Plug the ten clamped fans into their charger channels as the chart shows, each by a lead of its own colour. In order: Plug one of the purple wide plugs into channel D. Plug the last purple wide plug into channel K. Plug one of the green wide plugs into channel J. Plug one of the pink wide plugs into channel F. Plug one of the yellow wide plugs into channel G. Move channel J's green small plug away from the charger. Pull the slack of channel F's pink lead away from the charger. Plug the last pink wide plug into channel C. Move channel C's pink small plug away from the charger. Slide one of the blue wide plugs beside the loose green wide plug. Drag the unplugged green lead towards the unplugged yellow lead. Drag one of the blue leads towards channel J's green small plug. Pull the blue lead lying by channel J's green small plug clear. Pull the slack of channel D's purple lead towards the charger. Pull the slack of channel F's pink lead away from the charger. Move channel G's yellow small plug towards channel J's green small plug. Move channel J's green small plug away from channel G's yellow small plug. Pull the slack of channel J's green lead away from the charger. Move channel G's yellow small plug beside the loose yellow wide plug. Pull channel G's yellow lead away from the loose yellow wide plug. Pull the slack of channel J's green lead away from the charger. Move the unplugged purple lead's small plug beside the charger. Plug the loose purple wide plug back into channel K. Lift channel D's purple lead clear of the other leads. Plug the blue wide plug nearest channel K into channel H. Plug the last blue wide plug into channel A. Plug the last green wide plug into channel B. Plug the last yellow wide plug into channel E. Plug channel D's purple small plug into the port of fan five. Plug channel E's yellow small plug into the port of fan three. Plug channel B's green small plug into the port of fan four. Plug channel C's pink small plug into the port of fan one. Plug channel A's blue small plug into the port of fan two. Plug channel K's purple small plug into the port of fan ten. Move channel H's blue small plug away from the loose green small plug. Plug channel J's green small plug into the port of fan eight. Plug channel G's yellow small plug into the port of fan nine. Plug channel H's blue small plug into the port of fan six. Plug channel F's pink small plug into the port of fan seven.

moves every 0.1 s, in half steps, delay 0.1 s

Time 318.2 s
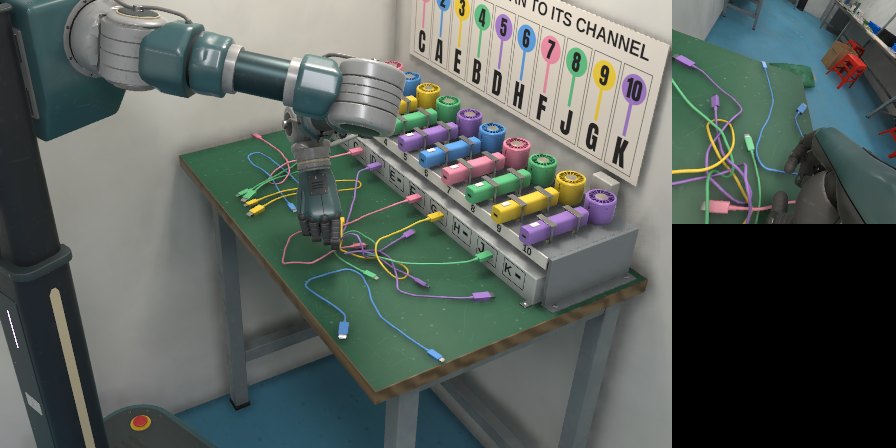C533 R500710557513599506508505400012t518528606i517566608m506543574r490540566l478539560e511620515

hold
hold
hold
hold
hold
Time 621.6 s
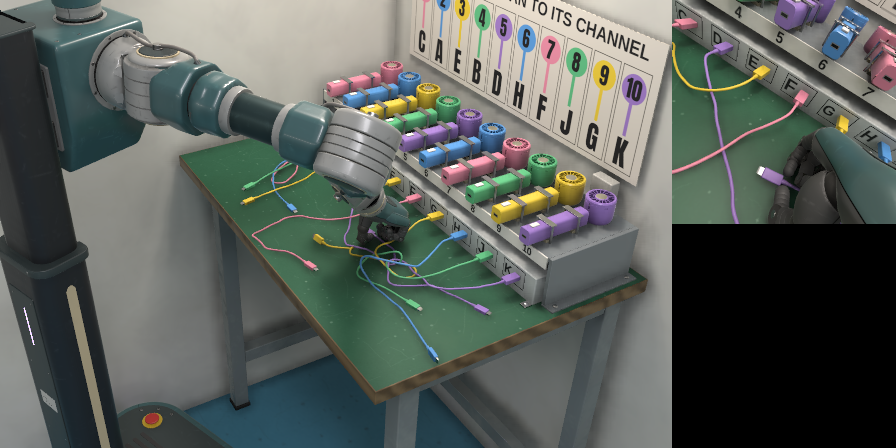C533 R520724576483598514581506558003t518534606i518560607m507543574r490540566l478539559e507627488

Rt500502500i500496501
Rt500502500
Rt500498500i500501501
Rt501506496i501494497m500500499r500500499l501500499
Rt502514492i503487493m500500497r500500497l501500497
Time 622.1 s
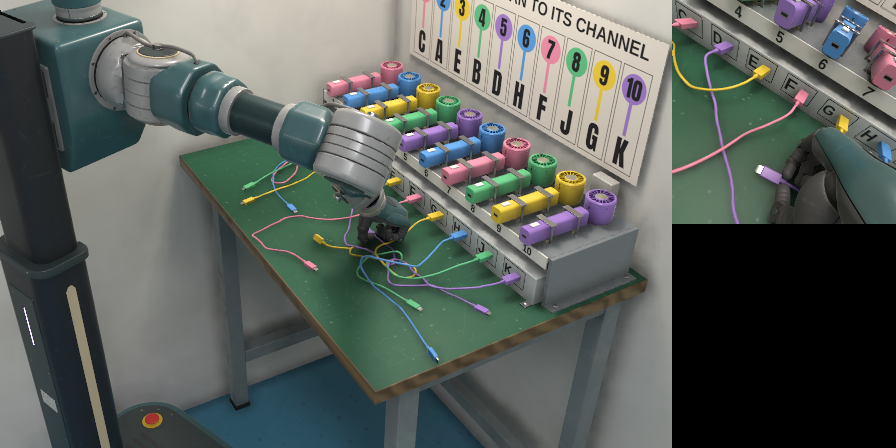C533 R520724576482598513581507558000t518536606i519557607m507543574r490540566l478539559e507627488

R495502497t502519489i503483490
R495494497m500500497r500500497l501500497
R495488497t502517490i503485491m500500497r500500497l501501497
R496480499t502516490i503485491m500500497
R497476503500502500500t501512493i502488493m500500497r500500497l500500498
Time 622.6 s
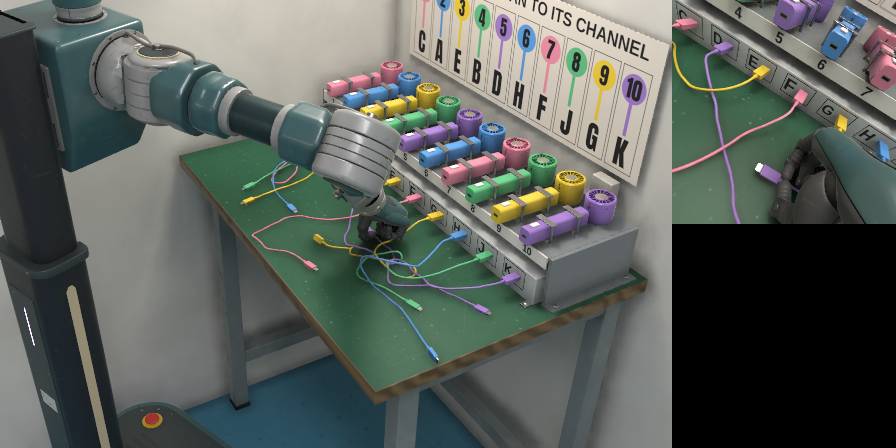C533 R520723576482598513581507558000t518540605i519554606m507543569r490540561l479540555e507626487

R494472514500508500500t501508496i502491496m500500497l500500498
R491472526500516500500m500500497r500501497l500500498
R487472533500522500500m500500497r500501497l500501498
R488474535500528500500t501509495i496493496
R488474537499538498500m500501498r500501498l500501499
